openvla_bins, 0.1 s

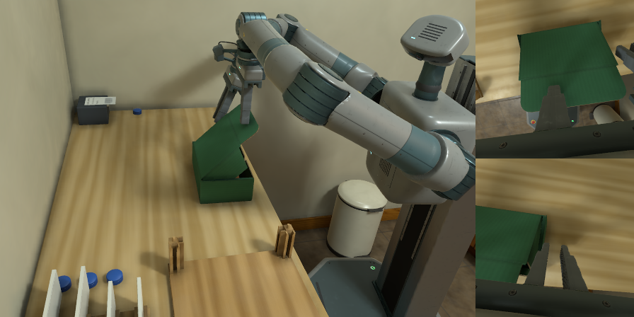R -66 -136 1324, -41 82 40, -19 -51 84, 22. L 20 -113 1142, -7 86 51, -18 -51 84, 0. Base. Camera 711, 7 -86 -51

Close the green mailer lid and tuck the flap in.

114 131 126 131 134 117 44 128 128 128 128 128 128 0 128 128 128
